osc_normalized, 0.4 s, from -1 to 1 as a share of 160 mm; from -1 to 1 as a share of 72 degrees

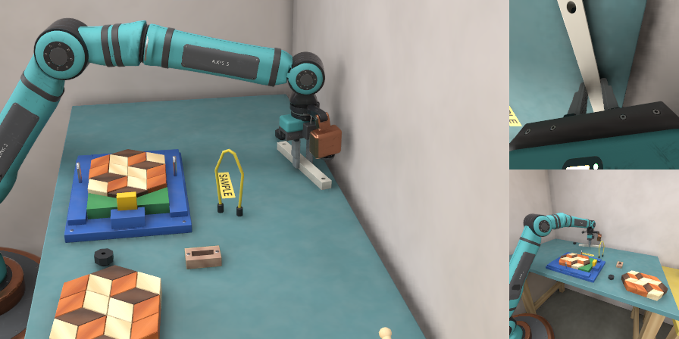R 851 -383 17, 0 1 -100, 100 -2 0, 24. Base. Camera 111 -1746 757, 37 82 -44, 91 -41 0

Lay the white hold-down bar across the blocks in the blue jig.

[-0.340, 0.042, 0.247, -0.005, -0.005, 0.139, 0.75, 0.000, 0.000, 0.000]
